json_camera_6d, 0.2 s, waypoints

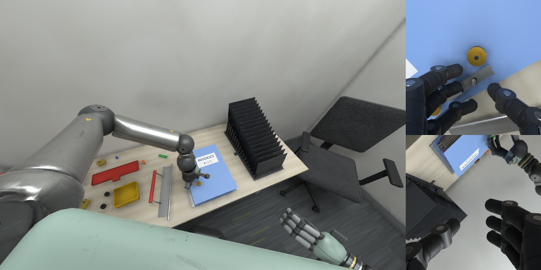R 310 288 485, -56 -43 71, -71 -19 -68, 32, tips 0 -26 145, 23 23 147, 0 24 147, -23 24 146. L -58 239 729, 3 58 81, -35 77 -53, 31, tips 0 27 145, 23 -22 147, 0 -22 146, -23 0 141. Base. Head 10 50. Camera 796, 0 -64 -77
{"right": {"position": [0.310, 0.288, 0.485], "rotation": [-0.425, 0.882, 0.206, -0.713, -0.186, -0.675], "gripper": 0.032, "thumb": [0.000, -0.026, 0.145], "index": [0.023, 0.023, 0.147], "middle": [0.000, 0.024, 0.147], "ring": [-0.023, 0.024, 0.146]}, "left": {"position": [-0.058, 0.239, 0.729], "rotation": [0.937, 0.265, -0.227, -0.348, 0.771, -0.533], "gripper": 0.031, "thumb": [0.000, 0.027, 0.145], "index": [0.023, -0.022, 0.147], "middle": [0.000, -0.022, 0.146], "ring": [-0.023, 0.000, 0.141]}, "base": [0.000, 0.000, 0.000], "head": [0.176, 0.872]}

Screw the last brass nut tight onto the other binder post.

{"right": {"position": [0.309, 0.288, 0.485], "rotation": [-0.424, 0.882, 0.206, -0.714, -0.186, -0.675], "gripper": 0.032, "thumb": [0.000, -0.026, 0.145], "index": [0.023, 0.023, 0.146], "middle": [0.000, 0.023, 0.147], "ring": [-0.023, 0.024, 0.146]}, "left": {"position": [-0.057, 0.239, 0.729], "rotation": [0.937, 0.266, -0.227, -0.348, 0.771, -0.533], "gripper": 0.036, "thumb": [0.000, 0.027, 0.145], "index": [0.023, -0.027, 0.148], "middle": [0.000, -0.027, 0.147], "ring": [-0.023, 0.006, 0.138]}, "base": [0.000, 0.000, 0.000], "head": [0.176, 0.872]}
